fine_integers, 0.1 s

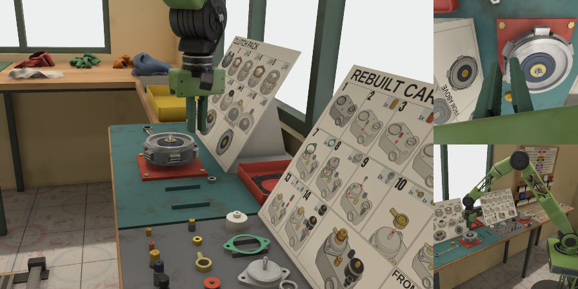R 836 29 890, 0 0 -100, -91 41 0, 13. Base. Camera 185 -480 1154, 77 54 -33, 58 -81 4
83561,2917,89031,17020,-26397,36,1333,0,0,0

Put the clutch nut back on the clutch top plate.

81782,-643,87835,19859,-24350,35,2534,-6,15,0
